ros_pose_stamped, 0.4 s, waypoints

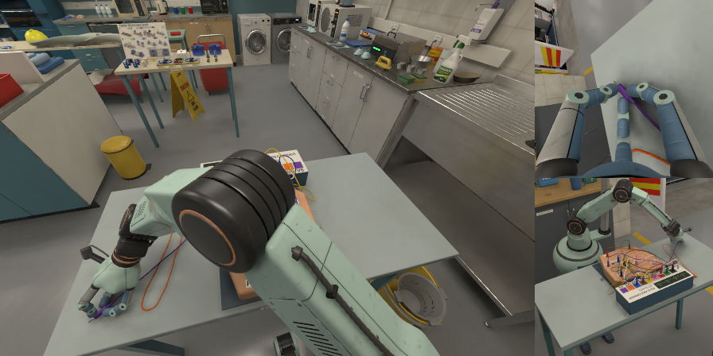R 254 559 16, -40 58 -71, 40 -58 -71, 13, tips 0 -18 146, 12 6 146, -11 5 146. Base. Head -13 46. Camera 56 192 587, 68 -16 -72, -22 -97 0
pose: {position: {x: 0.2542, y: 0.5594, z: 0.0162}, orientation: {x: -0.882, y: -0.274, z: 0.113, w: 0.366}}
gripper: {position: 0.0130}
thumb: {thumb_x: 0.0000, thumb_y: -0.0178, thumb_z: 0.1465}
index: {index_x: 0.0123, index_y: 0.0056, index_z: 0.1459}
middle: {middle_x: -0.0111, middle_y: 0.0053, middle_z: 0.1455}
base: {forward: 0.0000, left: 0.0000, turn_left: 0.000}
head: {pan: -0.225, tilt: 0.799}

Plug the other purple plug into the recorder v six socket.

pose: {position: {x: 0.2542, y: 0.5594, z: 0.0257}, orientation: {x: -0.882, y: -0.274, z: 0.113, w: 0.366}}
gripper: {position: 0.0000}
index: {index_x: 0.0073, index_y: 0.0058, index_z: 0.1437}
middle: {middle_x: -0.0058, middle_y: 0.0055, middle_z: 0.1434}
head: {pan: -0.223, tilt: 0.799}
